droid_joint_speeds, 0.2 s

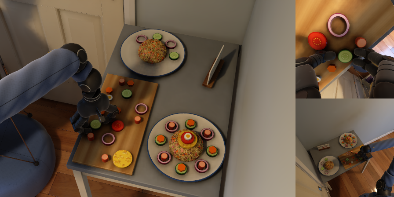R joints 27 130 -23 138 -69 30 -43, 349 -569 14, -1 1 -100, -98 19 1, 47, tips 0 -36 159, 15 34 160, -15 34 160. Torso joints 388. Base. Camera 54 -1270 1181, 36 48 -80, 81 -58 2

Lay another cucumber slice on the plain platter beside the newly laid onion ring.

[-0.01, -0.01, -0.01, 0.00, 0.00, -0.02, 0.01, 0.69, 0.000, 0.000, 0.000, 0.000, 0.000, 0.000, 0.000, 0.000, 0.000, 0.000, 0.000, 0.000, 0.00]
